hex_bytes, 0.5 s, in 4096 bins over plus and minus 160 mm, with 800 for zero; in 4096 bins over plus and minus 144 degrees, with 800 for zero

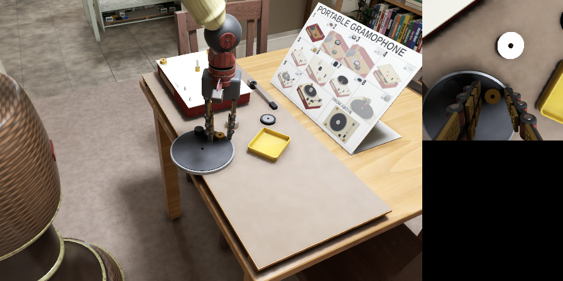R 25 592 725, 0 100 0, 99 0 -10, 37. Base. Camera 658, 0 65 76, 100 0 0

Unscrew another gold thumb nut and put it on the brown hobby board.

8557BF66C80180084EB8A800800800
